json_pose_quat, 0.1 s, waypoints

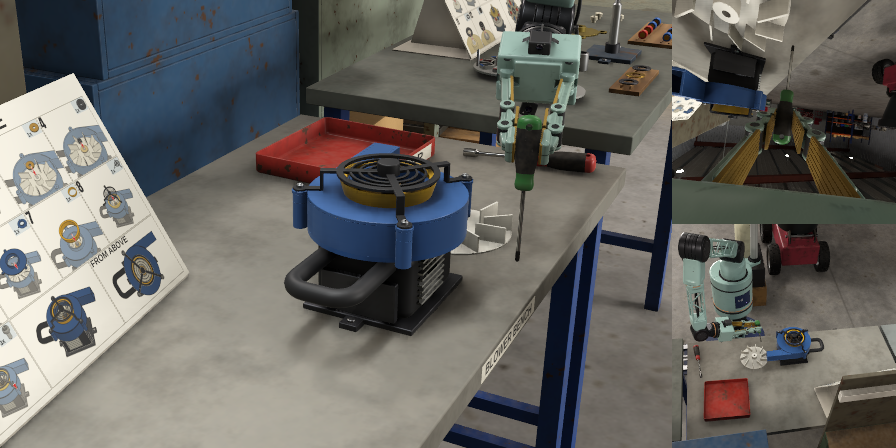R 522 -168 161, 24 93 -28, -97 25 0, 31. Base. Camera 817 1107 603, -3 -92 -40, -100 3 0
{"arm": {"position": [0.522, -0.168, 0.161], "rotation": [0.476, -0.487, 0.633, 0.368], "gripper": 0.031}, "base": [0.000, 0.000, 0.000]}

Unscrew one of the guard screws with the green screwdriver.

{"arm": {"position": [0.523, -0.168, 0.157], "rotation": [0.440, -0.507, 0.656, 0.344], "gripper": 0.000}}
